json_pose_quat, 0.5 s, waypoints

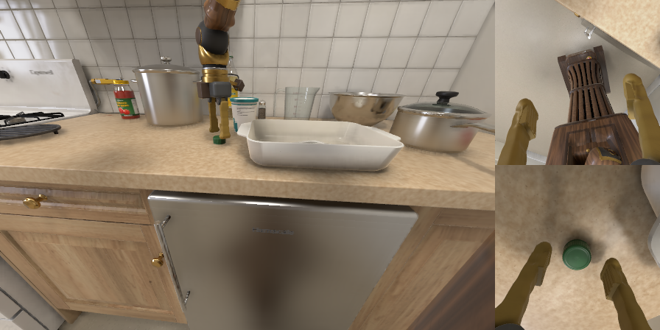R 565 -298 38, 0 0 -100, -99 13 0, 60. L 429 -29 279, 0 0 -100, 0 -100 0, 100. Head -40 26. Camera 159 -59 159, 68 -58 -45, -64 -76 1
{"right": {"position": [0.565, -0.298, 0.038], "rotation": [0.002, 0.658, -0.753, 0.001], "gripper": 0.060}, "left": {"position": [0.429, -0.029, 0.279], "rotation": [0.002, -1.000, 0.000, 0.000], "gripper": 0.100}, "head": [-0.700, 0.449]}

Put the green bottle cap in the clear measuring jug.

{"right": {"position": [0.565, -0.298, 0.025], "gripper": 0.020}, "head": [-0.702, 0.449]}
